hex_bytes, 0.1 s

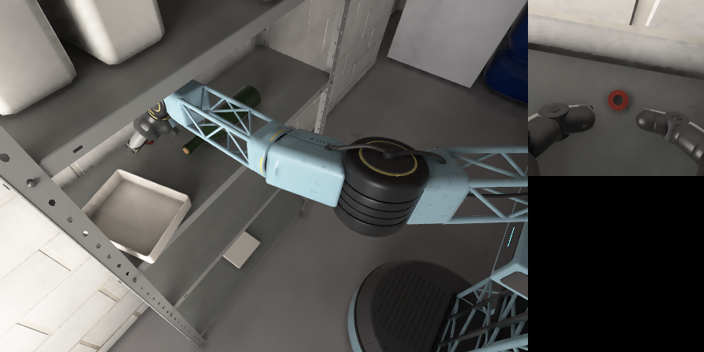R -333 657 626, -46 82 33, 51 -5 86, 39, tips 0 -32 158, 30 124 157, 0 30 160, -30 124 157. Camera 701, 0 81 59, 100 0 0

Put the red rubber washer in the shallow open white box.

81681786A806797801BDC800800800800800800800800800800800800
